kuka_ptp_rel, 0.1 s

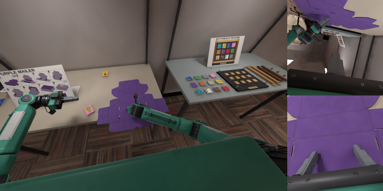R joints 31 18 -63 106 0 -81 60, 564 -9 798, 66 7 -75, 11 -99 0, 90. L joints 18 48 -8 86 122 -81 103, 577 350 966, 16 -95 -25, 98 17 -1, 0. Torso joints 661. Base. Camera 129 -11 1448, 64 -11 -76, -17 -99 0

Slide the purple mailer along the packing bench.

R: PTP_REL {A1 0.09, A2 0.02, A3 0.09, A4 0.15, A5 0.14, A6 -0.17, A7 -0.09}
R: GRIP(90.0)
L: PTP_REL {A1 0.34, A2 -0.33, A3 -0.39, A4 -0.29, A5 -0.27, A6 0.13, A7 -0.09}
